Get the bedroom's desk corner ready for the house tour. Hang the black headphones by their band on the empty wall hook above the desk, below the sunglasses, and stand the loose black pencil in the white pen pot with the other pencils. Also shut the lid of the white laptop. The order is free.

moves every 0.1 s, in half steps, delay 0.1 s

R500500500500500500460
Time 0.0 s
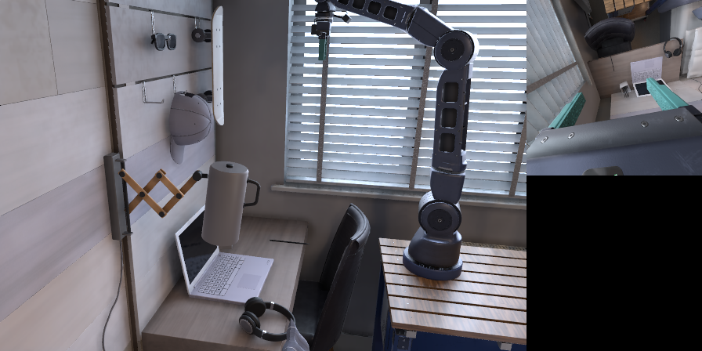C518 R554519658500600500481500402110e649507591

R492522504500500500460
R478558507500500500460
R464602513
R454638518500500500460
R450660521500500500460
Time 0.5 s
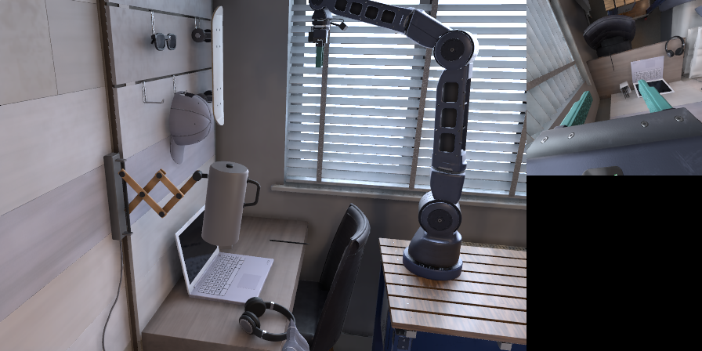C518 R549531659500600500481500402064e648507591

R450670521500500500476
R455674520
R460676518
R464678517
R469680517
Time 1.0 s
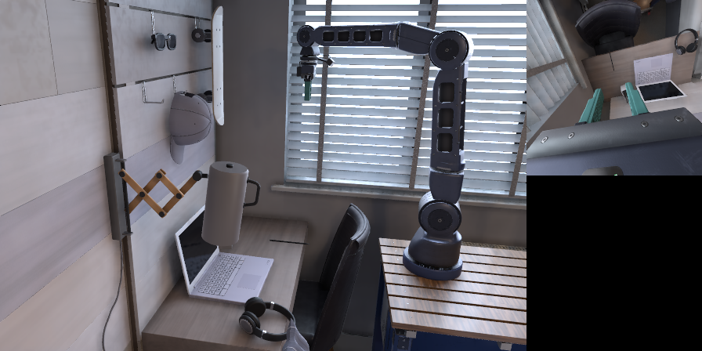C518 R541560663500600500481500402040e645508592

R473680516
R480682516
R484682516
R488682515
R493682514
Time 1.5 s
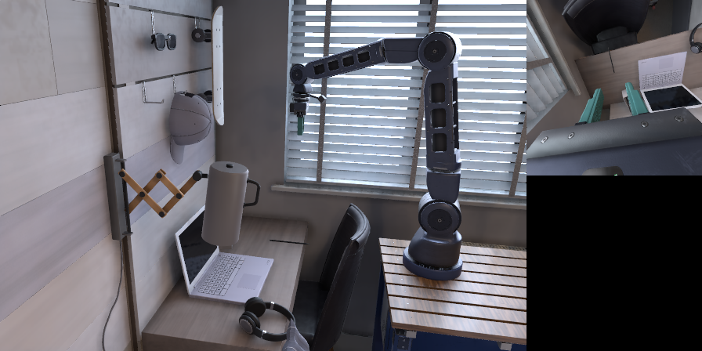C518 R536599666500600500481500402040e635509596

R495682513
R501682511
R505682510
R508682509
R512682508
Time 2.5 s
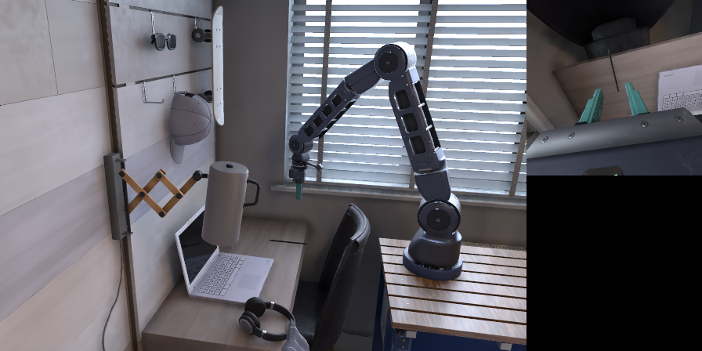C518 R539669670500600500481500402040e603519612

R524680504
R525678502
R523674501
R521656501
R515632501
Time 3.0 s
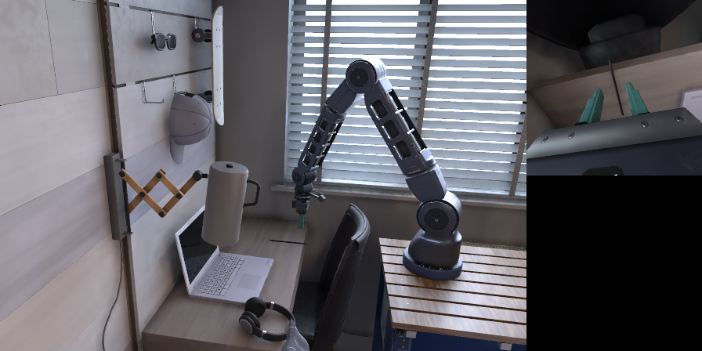C518 R543699671500600500481500402040e588530624

R508592501
R504554499
hold
hold
hold
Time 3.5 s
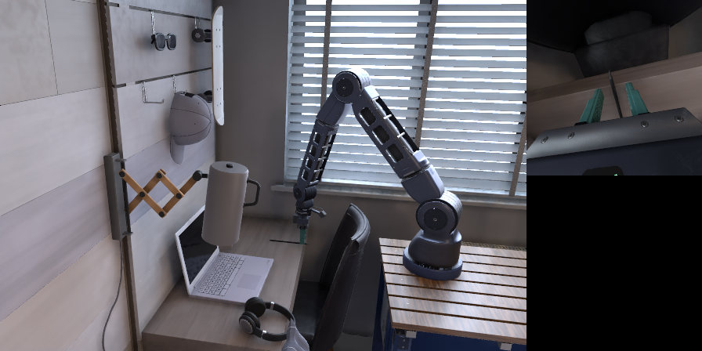C518 R545714671500600500481500402040e578540635

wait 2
R495502502
R492506504
R490508505
R488510504
R488510504
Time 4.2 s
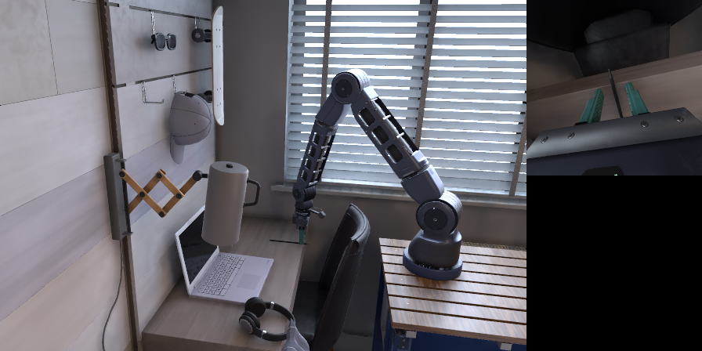C518 R543715671500600500481500402040e577541635

R488510504
R490512505
R490512503
R493514502
R496514501
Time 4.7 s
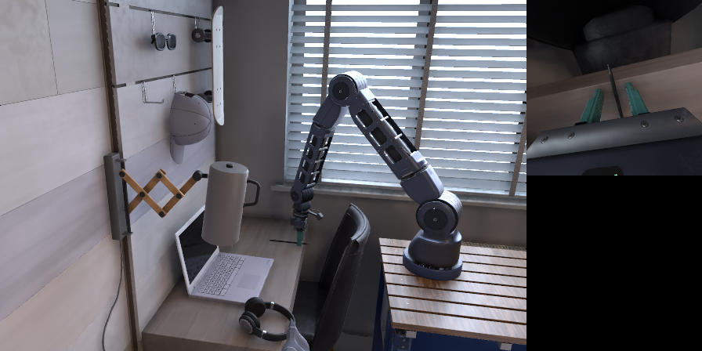C518 R542717672500600500481500402040e576543636

R498514499500502500500
R500516500
R500500500500500500500
hold
hold
hold
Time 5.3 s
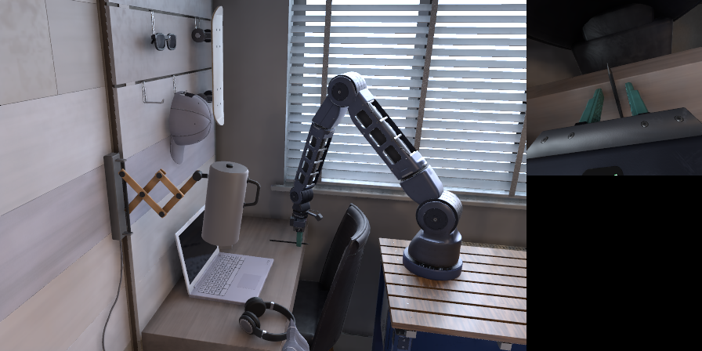C518 R541718672500600500481500402040e575544637

hold
hold
R500500500500500500460
hold
hold
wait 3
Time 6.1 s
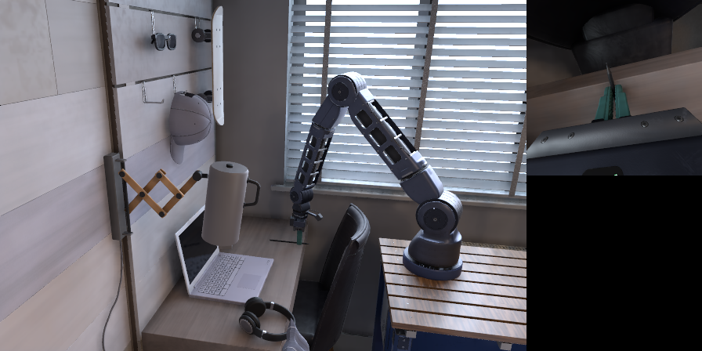C518 R541718672500600500481500402006e575544637

R500496500
R497476501504492506500
R492448504508482513500
R487432506512466519500
R483426507517450523500
R478428507523436525500
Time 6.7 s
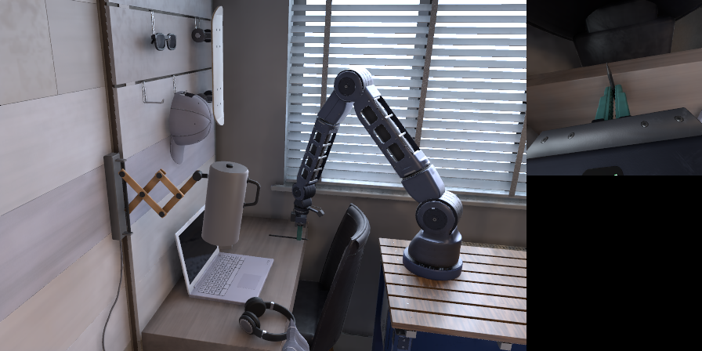C518 R540710673492600505495504400006e583537636

R474426508529426527500
R469424510533420526500
R464422511538416526500
R459422514543416523500
R459424514545418522500
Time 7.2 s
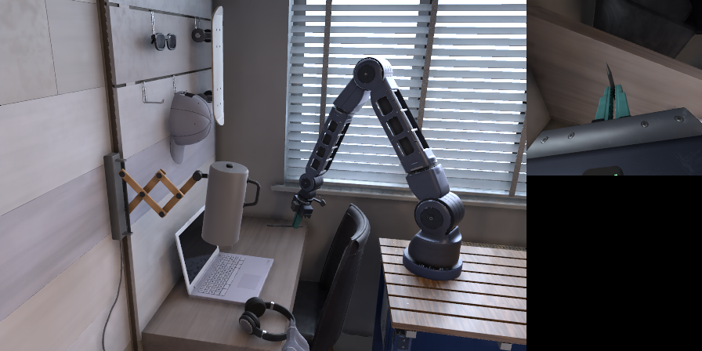C518 R534696675470594516542528413006e600528637

R455424514550420519500
R453424513555422519500
R449426514558424516500
R446426515562428515500e500480449
R444428515565430514500
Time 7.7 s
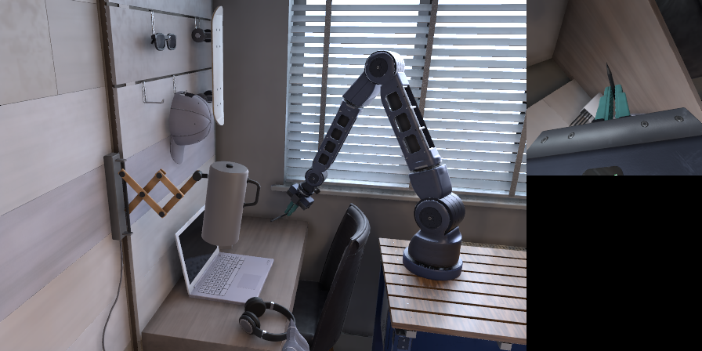C518 R525681678449582526571558459006e606523630

R443430512567432515500
R439430511567432515500
R435432510566432518500
R432434508565432520500
R428436507566432523500
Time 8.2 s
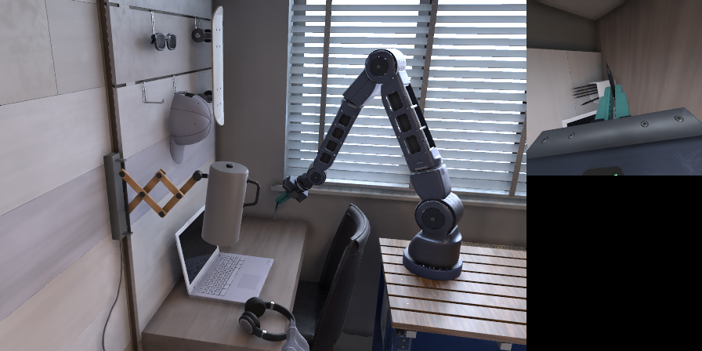C518 R513668680428562530569570521006e604522625

R427438504567434525500
R425442502566436529500
R425444502567438532500
R425450497569440534500
R423454497572444537500e448544548
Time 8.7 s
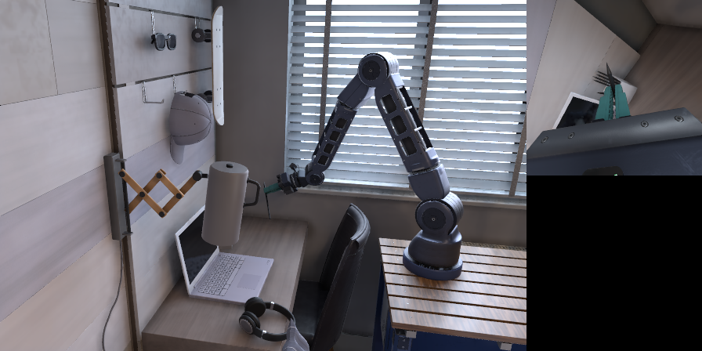C518 R499657680408537516536558573006e597526629

R424462495570448541500
R424468493570454543500
R429474490567458546500
R436480489559464544500
R444488489551470541500
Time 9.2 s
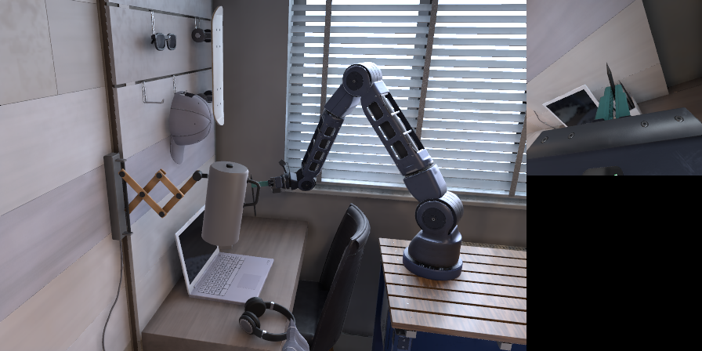C518 R485651679400507496498522597006e585537638

R456492491541478533500
R467496493531484527500
R479498495519490517500
hold
hold
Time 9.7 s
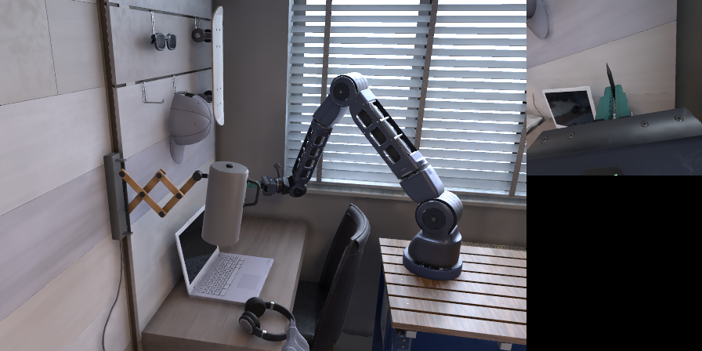C518 R478650678401492485485501599006e577545643

hold
hold
R470500496
R438504489
R410514486
R405528486
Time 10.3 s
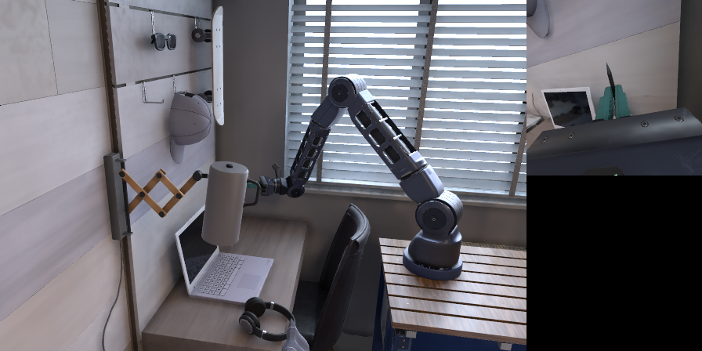C518 R473650677402491484484500599006e574547642

R422556488
R446584490e443570525
R472606495e443580536
R488614498e446584541
R496610499e452580536
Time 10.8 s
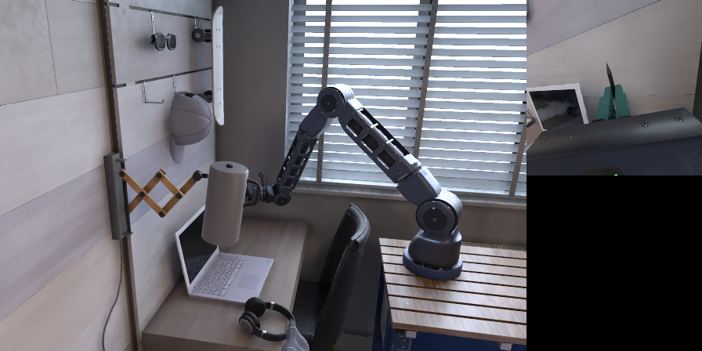C518 R461663675402491485485500599006e564560646

R500598500
R500582500
R500566500
R500544500
hold
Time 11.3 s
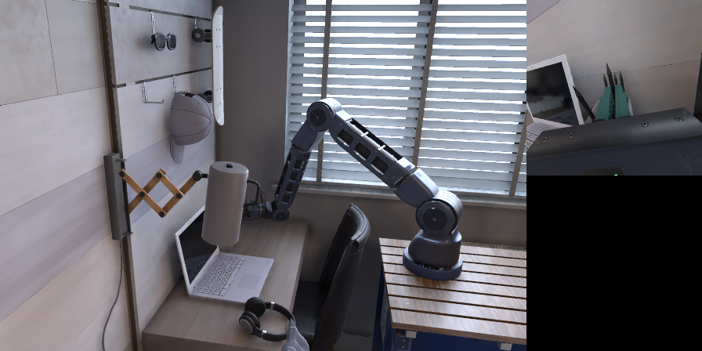C518 R461680675402491485485500599006e557572651

hold
hold
hold
R500500500500500500515
hold
hold
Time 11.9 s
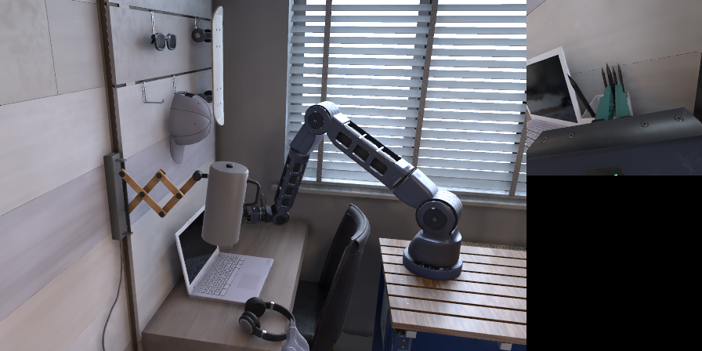C518 R461682675402492485485500599006e556573651

hold
R504494499
R516468501
R530436504
R541404504501502498500
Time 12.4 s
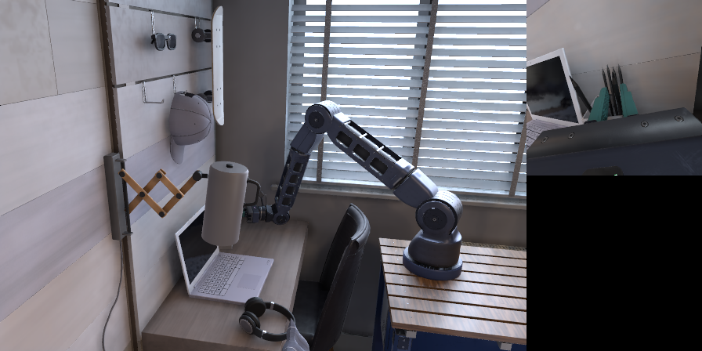C518 R462679675402491485485500599021e558569650

R542386500501504492500
R529372483503508478500e585362426
R512370460503514465500
R489380427504518457500
R471398399504520453500
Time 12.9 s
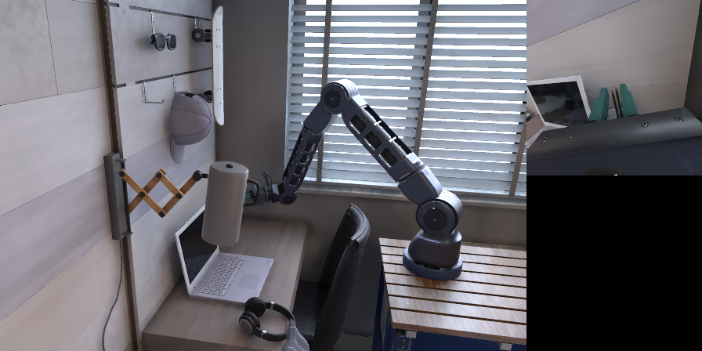C518 R467656671401506491491500600021e573545636

R455422379504520453500
R444440367501518454500
R438458360500518456500
R433472356500516458500
R429484355497516459500
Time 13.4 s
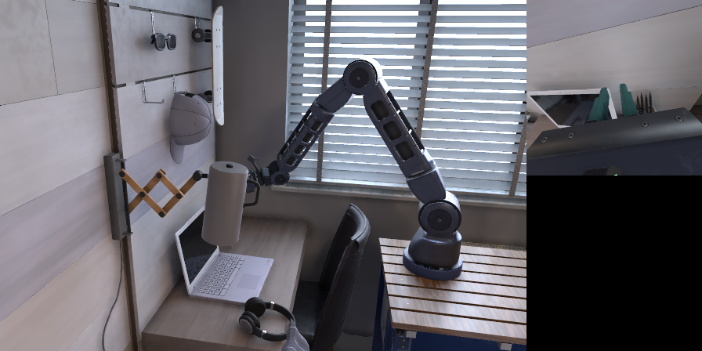C518 R457645647406535503503500600021e584528610

R425494354497516459500
R423506355496518456500
R420516356495518454500
R422528370494520451500
R428536389492520451500
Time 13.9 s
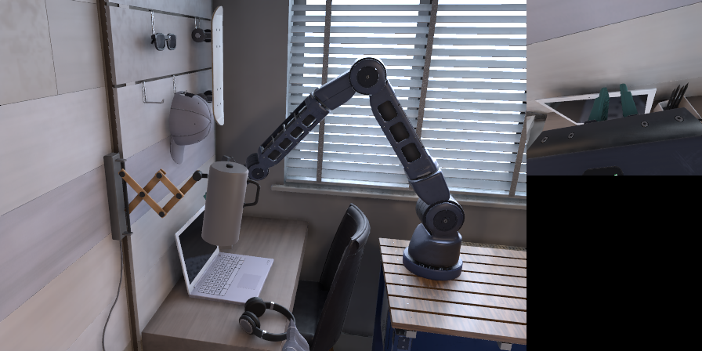C518 R442646620421560511514500599021e580528592

R443538421492520455500e443538468
R457534452493516464500e451534496
R475522474495510477500e468524508
hold
hold
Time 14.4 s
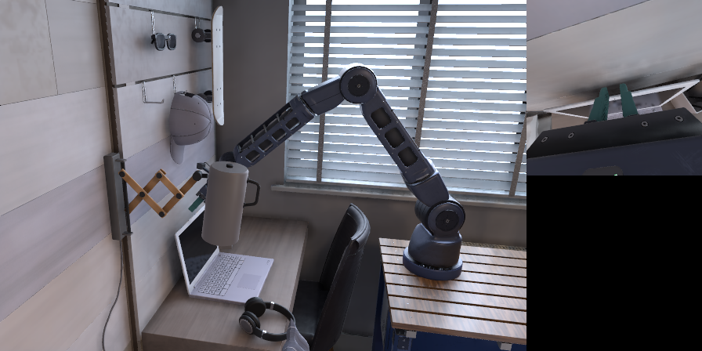C518 R434652609437576515523500597021e572534589

hold
hold
hold
R485520506
R477536507
R488546504501500498500
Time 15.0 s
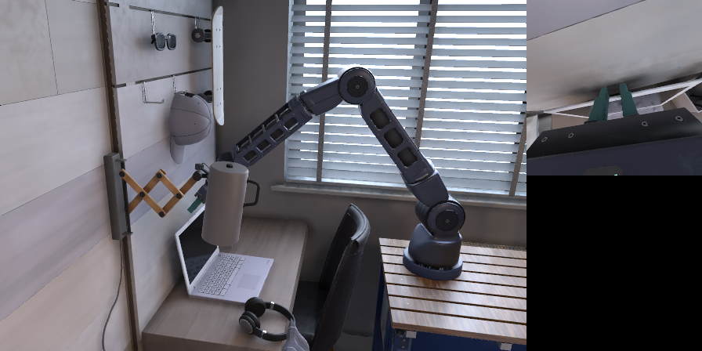C518 R433653609437577515524500597021e571534589

R516538497
R553524487499500496500
R584512478498500493500
R613518471498500489500
R633530465496500486500
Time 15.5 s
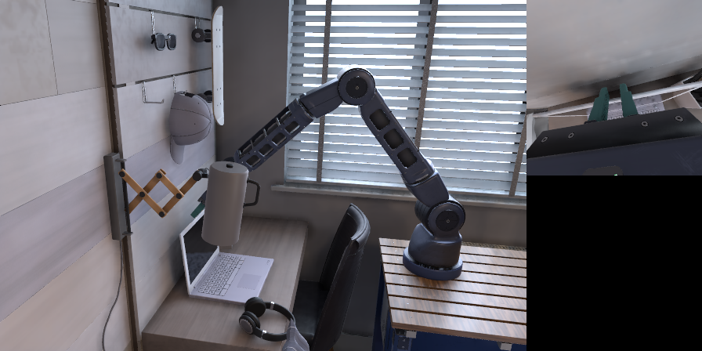C518 R438657608438577515523500597021e571535587

R639542463496500486500
R644554463496500486500
R639564463496500486500
R637574465495502484500
R627588468494502481500
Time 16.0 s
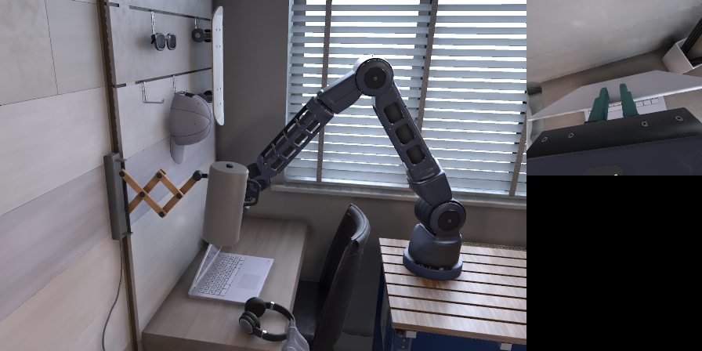C518 R466665601445583513523500597021e584526581

R620600470495500477500
R611612473493500477500
R600620475493500477500
R584624478493500477500
R567622483495500479500
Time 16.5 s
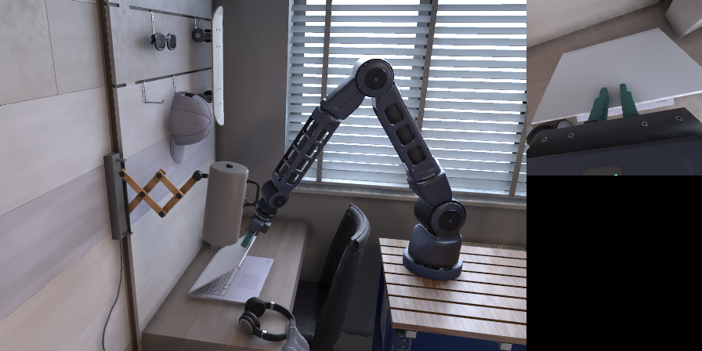C518 R486685596457590510524500597021e580529580

R549612487496500482500
R537600491497500484500
R525582494496500486500
R516566495498500489500
R511550498
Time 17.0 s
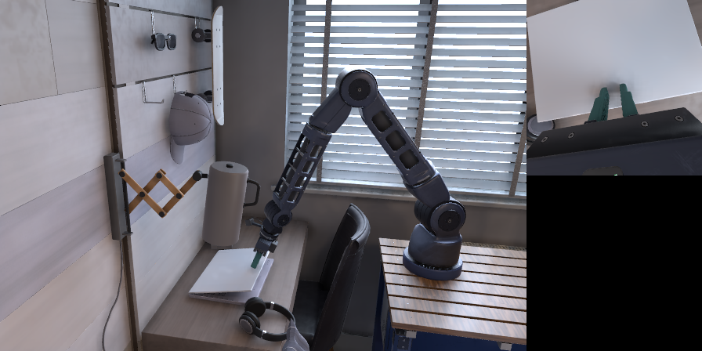C518 R493703595466594508524500597021e569536581

R508540496498500493500
R505530498
R505524498
R504520499
R503518499499500497500
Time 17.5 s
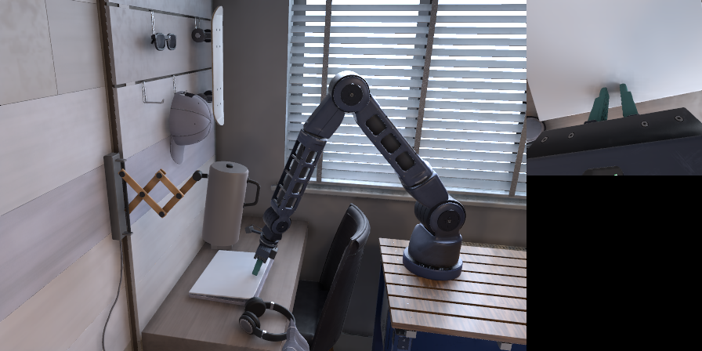C518 R494709594468595508524500597021e565540582

R502516501
R502514501
R502512501
R502512501
R502510501501500498500
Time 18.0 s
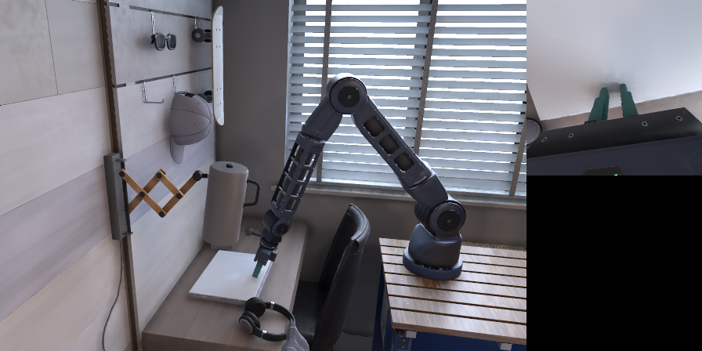C518 R494711594469595507524500597021e563541582

hold
hold
hold
R510488482496512499519
R522472461491522497500
R539456429486536497500e549462462
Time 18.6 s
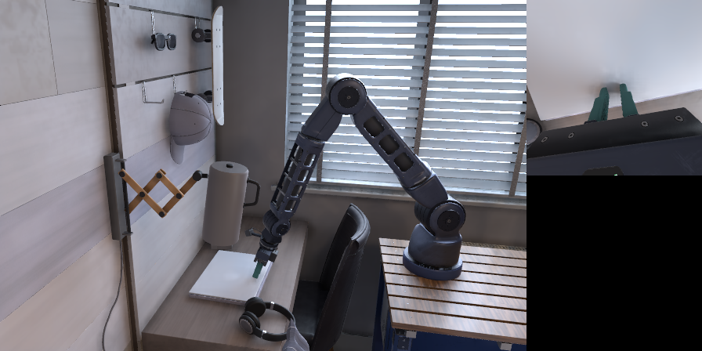C518 R494711593470595508526501597021e563541582

R551446406484544497500
R563452384484548497500
R568460375485548495500
R573474368485546495500
R571482366485546495500
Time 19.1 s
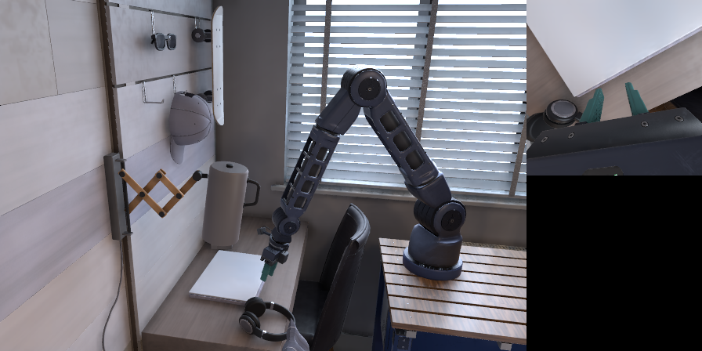C518 R505702575474596506552509585040e574534571

R573494362487548495500
R572502364487548495500
R568514371487548495500
R561520384487546495500
R547524406489542494500
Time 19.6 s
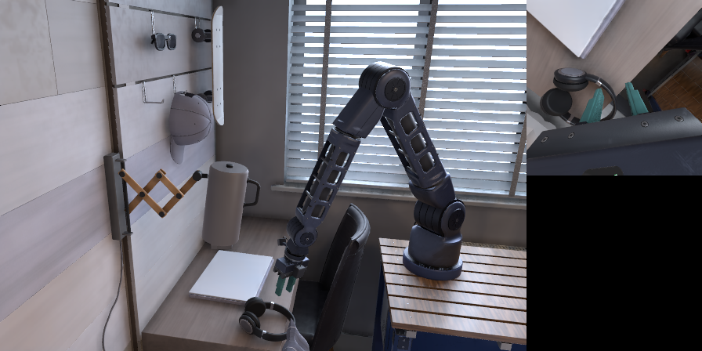C518 R519702547479598504578514561040e585532549

R535522429491534495500
R521516457
hold
hold
R501500498500502500500
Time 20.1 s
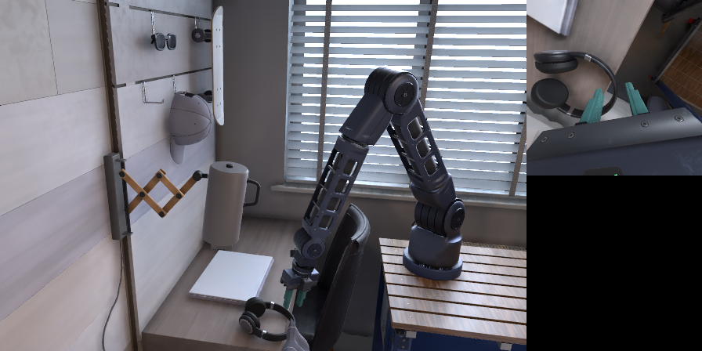C518 R524705538482598504586514548040e586533542

hold
hold
R500500500
R498504499
R494520498
R490538499500498500500
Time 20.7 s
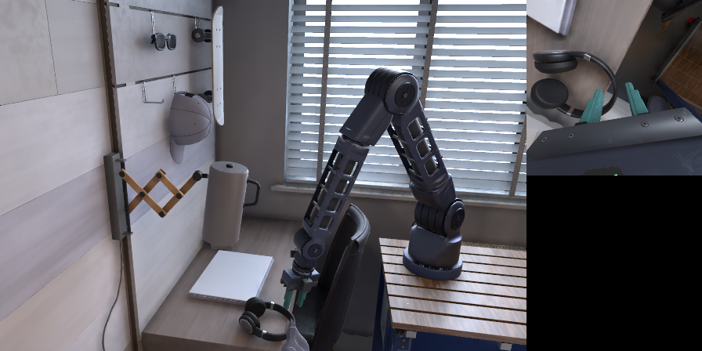C518 R524706538482598504587514548040e586534541

R488548498
R489550501
R491548501
R491542501
R496530501
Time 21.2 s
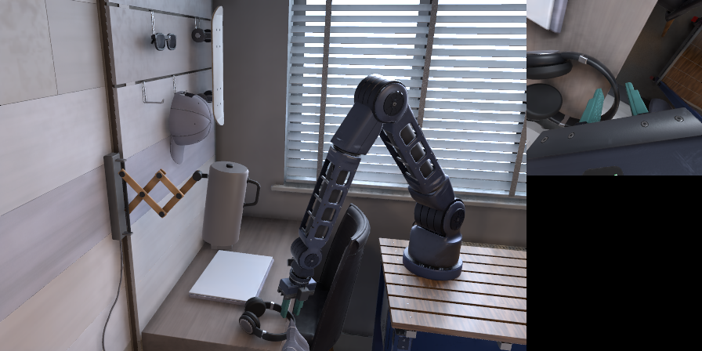C518 R522715538482598504586514548040e577540539

hold
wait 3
R500500500500500500460
hold
hold
hold
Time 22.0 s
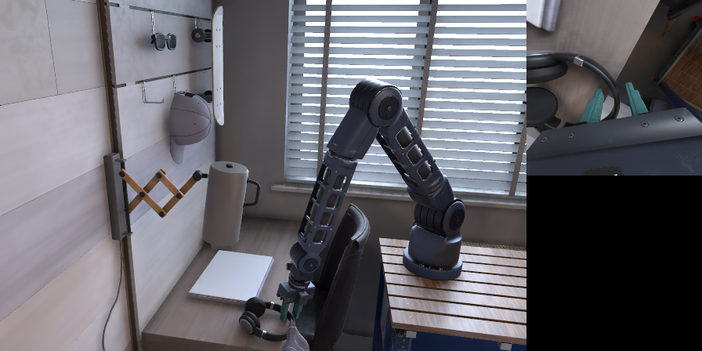C518 R521717538482598504586514548040e576542539

hold
hold
R499494502500502500500
R499460504500506500500
R497418508499516502500e570448507
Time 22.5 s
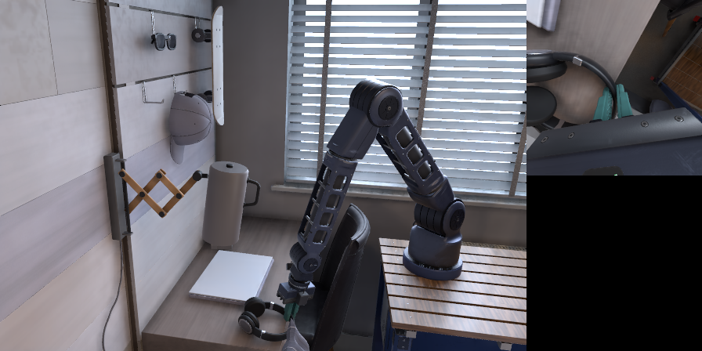C518 R521717538482598504586514548011e576542539

R494376511497534503500e605428509
R491350514492552504500e627420506
R488338517490568503500
R483332518488580504500
R480328516485588506500
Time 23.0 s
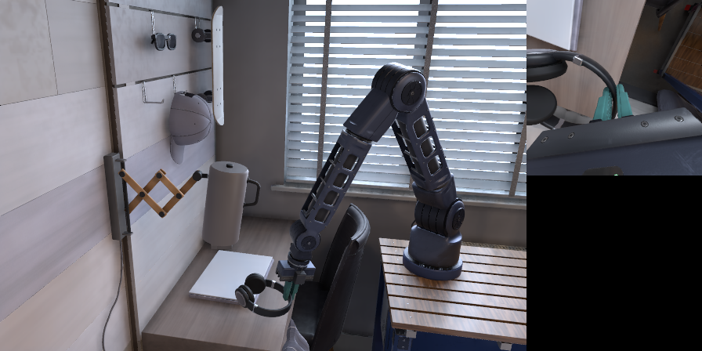C518 R520696540482598506595516527011e593530541

R475324519485592506500
R470320519487592506500e614452520
R466318520487590506500e602460522
R460318518488588511500
R456318519488586515500
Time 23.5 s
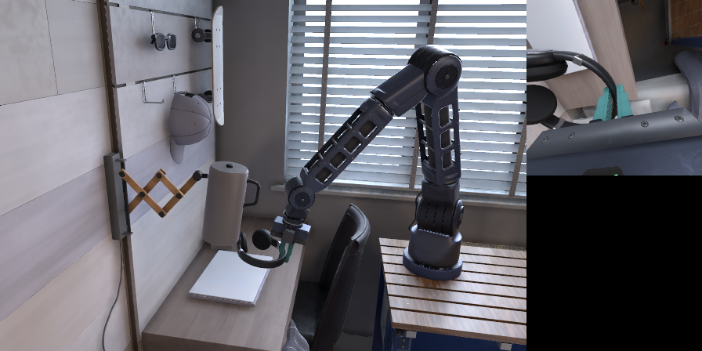C518 R515660544483598507591519463011e620518545

R449318518492582525500e581474528
R444318521495580534500e580478519
R438318521496578543500e578484508
R434318520496576549500e575492492
R428320518494574555500e568500468
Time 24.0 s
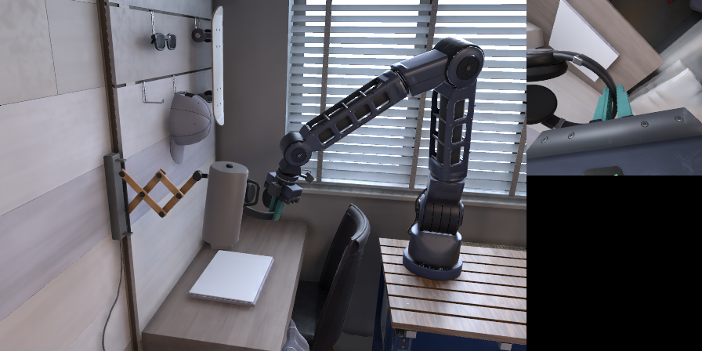C518 R505625548470595514554528421011e635514549

R423320516491570558500e561512440
R418320512487568563500e550524416
R414320511484564566500e538534397
R411322505478560569500e524544388
R406326502473556571500
